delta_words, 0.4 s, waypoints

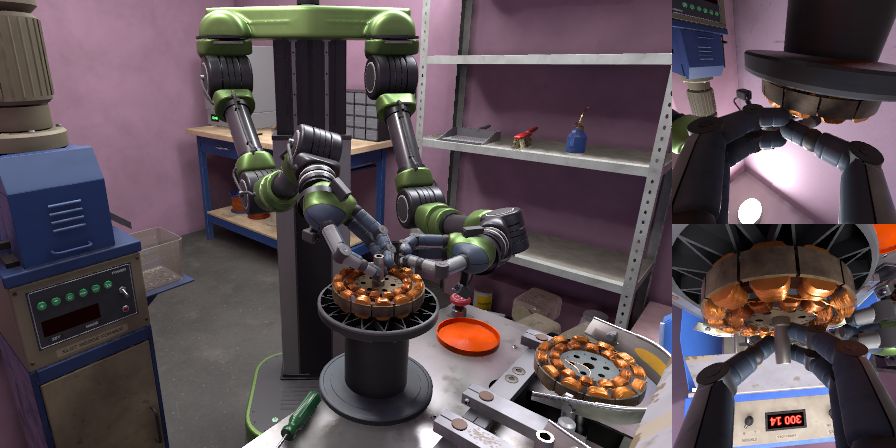R 59 278 617, 62 61 -49, 62 0 78, 8, tips 0 -15 146, 12 12 147, -12 9 146. L 101 289 665, -97 0 -24, 24 0 -97, 0, tips 0 6 129, 12 -4 130, -12 -4 130. Camera 480, 0 33 94, 100 0 0

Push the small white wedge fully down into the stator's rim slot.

R right 2 away 2 tipaway 0 close 8t500515493i500494498m500496499 L up 6 ccw 1t500499499i500501500m500502499
